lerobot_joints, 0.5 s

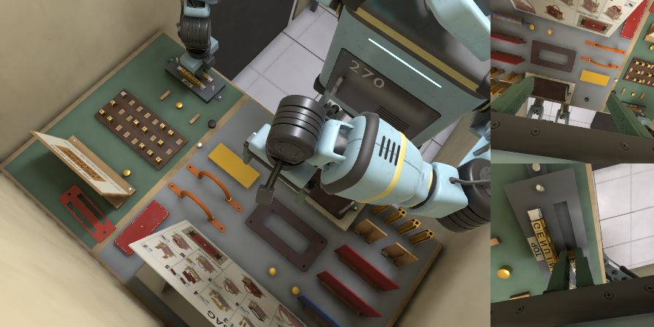R joints 56 98 -88 126 71 -57 125, 194 -466 41, -9 1 -100, -100 2 9, 10. L joints 117 -2 -81 65 -78 104 -110, 459 -60 399, 0 0 -100, 0 -100 0, 110. Torso joints 506. Base. Camera 729 6 1115, -33 -16 -93, -62 78 9
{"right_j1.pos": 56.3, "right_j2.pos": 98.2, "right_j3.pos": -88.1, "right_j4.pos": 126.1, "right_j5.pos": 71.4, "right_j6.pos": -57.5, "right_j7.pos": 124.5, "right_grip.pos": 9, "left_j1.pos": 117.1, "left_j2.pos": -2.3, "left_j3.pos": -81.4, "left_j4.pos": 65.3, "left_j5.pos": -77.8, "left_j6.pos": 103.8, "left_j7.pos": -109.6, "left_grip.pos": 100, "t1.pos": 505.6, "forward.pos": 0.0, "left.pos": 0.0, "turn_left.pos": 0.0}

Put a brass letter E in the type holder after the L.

{"right_j1.pos": 59.7, "right_j2.pos": 100.8, "right_j3.pos": -94.6, "right_j4.pos": 128.8, "right_j5.pos": 64.1, "right_j6.pos": -51.0, "right_j7.pos": 128.1, "right_grip.pos": 0, "left_j1.pos": 117.3, "left_j2.pos": -2.3, "left_j3.pos": -81.4, "left_j4.pos": 65.3, "left_j5.pos": -77.8, "left_j6.pos": 103.9, "left_j7.pos": -109.6, "left_grip.pos": 100, "t1.pos": 505.0, "forward.pos": -0.2, "left.pos": -0.2, "turn_left.pos": 0.0}
